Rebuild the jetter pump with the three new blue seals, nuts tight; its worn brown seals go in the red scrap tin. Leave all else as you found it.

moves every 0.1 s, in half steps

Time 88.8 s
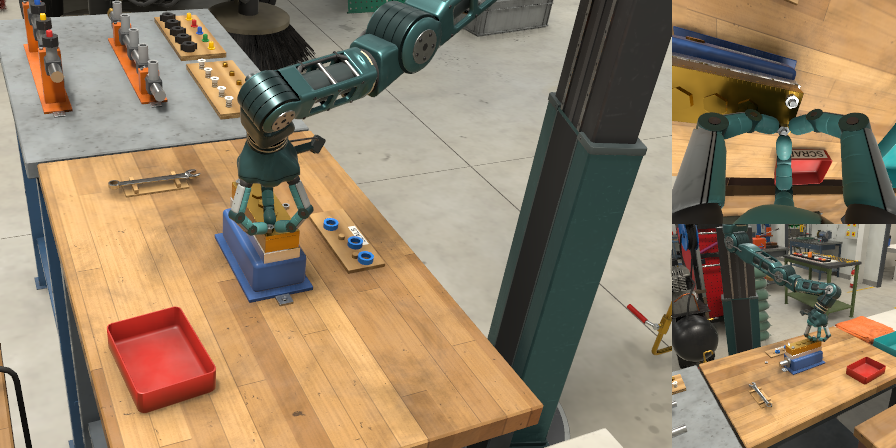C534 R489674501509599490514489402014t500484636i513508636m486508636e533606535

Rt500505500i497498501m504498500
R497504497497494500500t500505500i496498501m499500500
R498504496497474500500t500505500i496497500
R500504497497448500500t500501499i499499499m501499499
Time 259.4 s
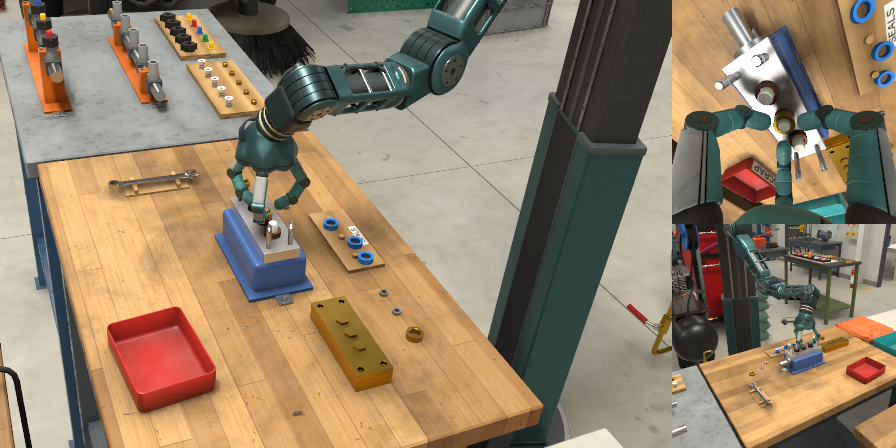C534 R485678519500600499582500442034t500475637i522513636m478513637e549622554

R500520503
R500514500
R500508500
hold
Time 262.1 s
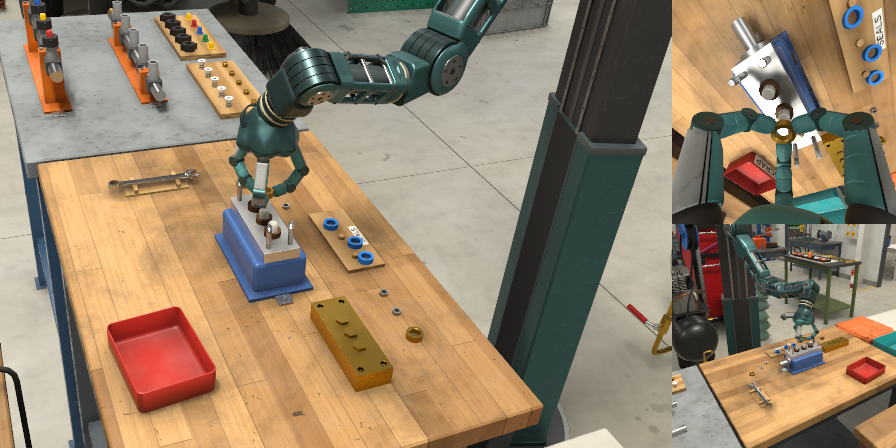C534 R486671521499600499582500442021t500481635i516509635m484509636e549622555

R517480555
R521502575501502498500
R524522587
R526538591
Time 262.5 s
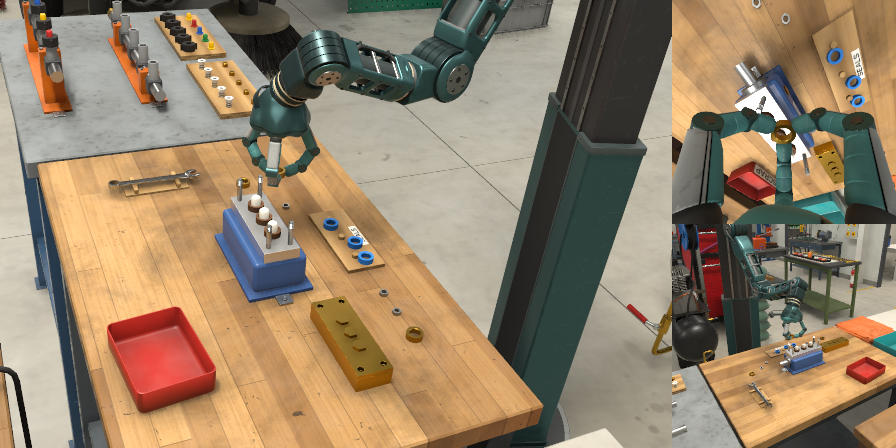C534 R490670536500600499581500441021t500481635i516509635m484509636e555630565

R524546587
R524550584
R523552582
R522556580
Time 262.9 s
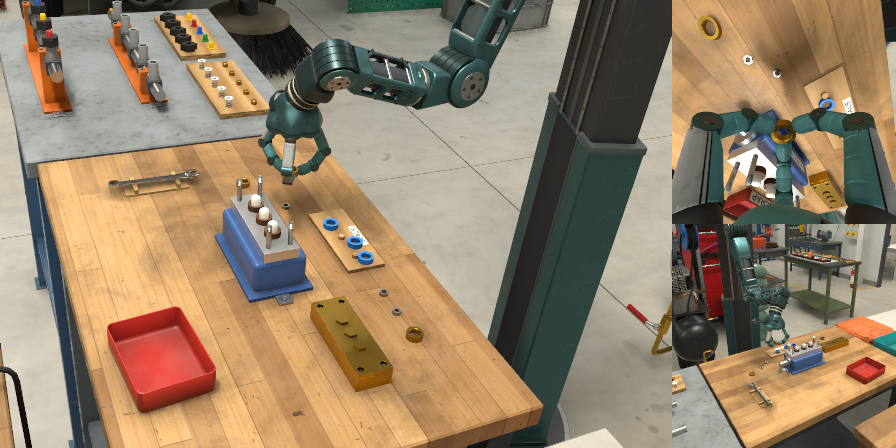C534 R495681555500600499581500442021t500481635i516509635m484509636e565637577

R522560577
R521562575502502501500
R521562569
R516558552
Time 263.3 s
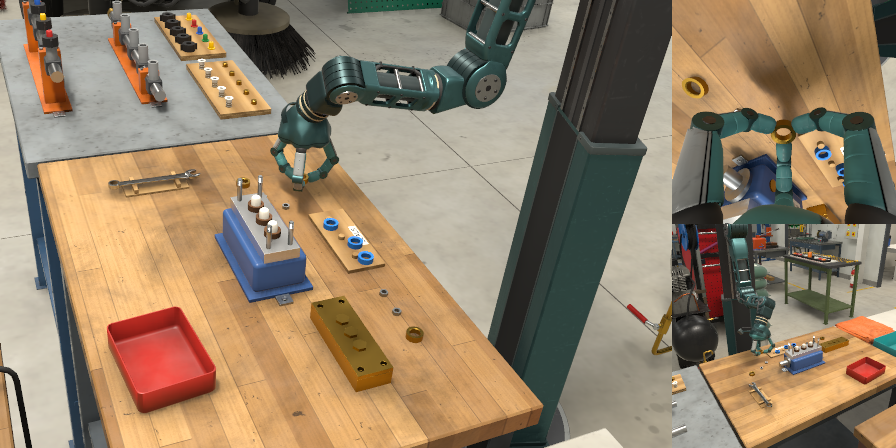C534 R500695571500600500581500441021t500481635i516509635m484509636e575640586

R510550535
R504540517
R501530506
R500516500t500504498i492495495m508494495
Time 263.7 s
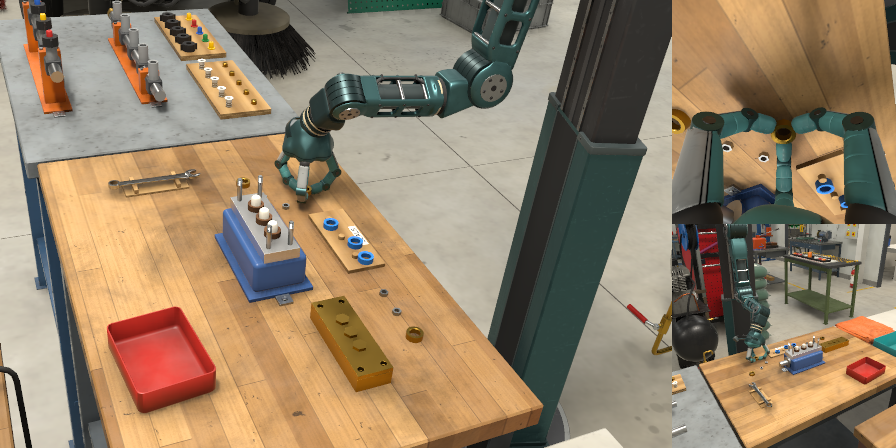C534 R501704576500600500581500441021t500481635i516509635m484509636e578641587

Ri492495495m508494495
Ri492494495m508494495
Ri492494495m508494495
Rt500503498i494496496m506495496
Rt500501500i498498499m502498499
Rt500499500i501500500m499500500
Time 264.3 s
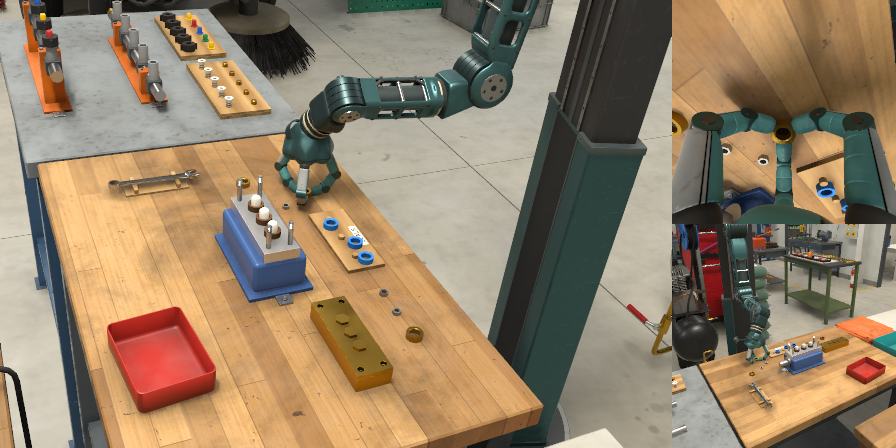C534 R501704576499600500581500441021t500480636i516509636m484509636e578641587

Rt500499500
Rt500498500i501501500m499501500
Rt500498500i502501500m498501500
Rt500496500i504502500m496502500
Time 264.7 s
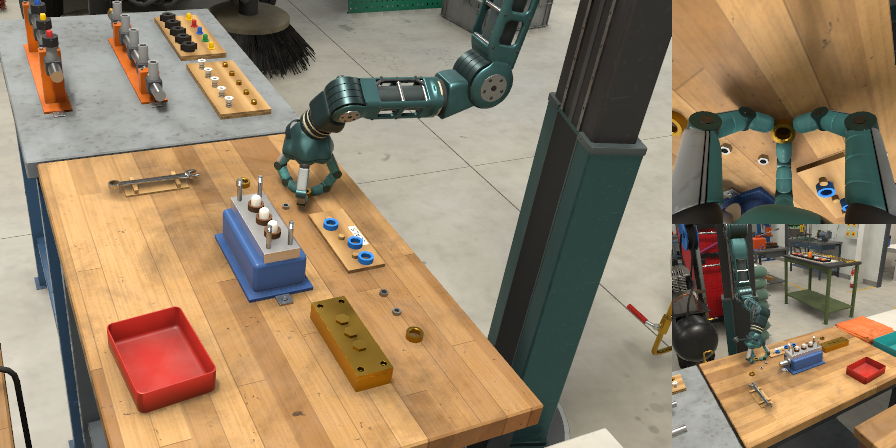C534 R501704576499600500581500441025t500478636i518510636m482510636e578641587

hold
hold
hold
R500498500
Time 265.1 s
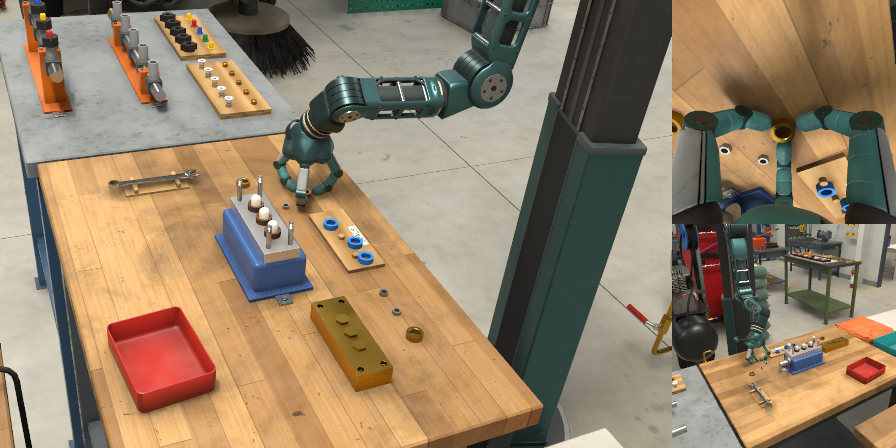C534 R501704576499600500581500441032t500475636i521512636m479512636e578641587

R500482500
R502464504
R514454517498508499500
R529452534498516499500
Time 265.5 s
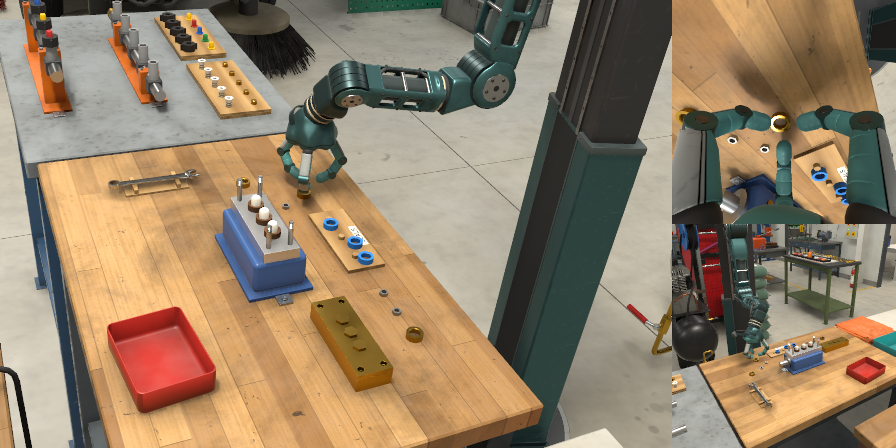C534 R503696578500600499578500438032t500475636i521512636m479512636e579641588

R543452551500522500500i501500501m499501501
R553452565500528500500
R559452570500530500500t500500501
R561454571501532498500
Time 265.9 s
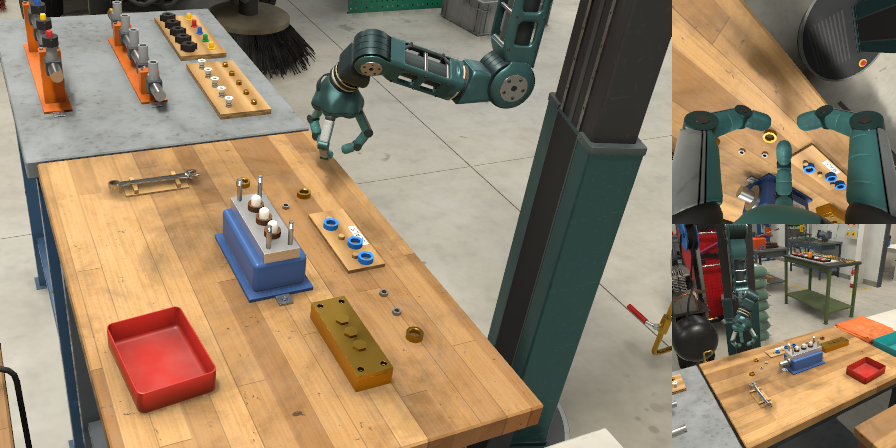C534 R515686592499600499564500423034t500475636i522513637m478513637e589641591

R560458572501532498500
R560460572501532498500
R560462572501532498500
R561462574501532498500
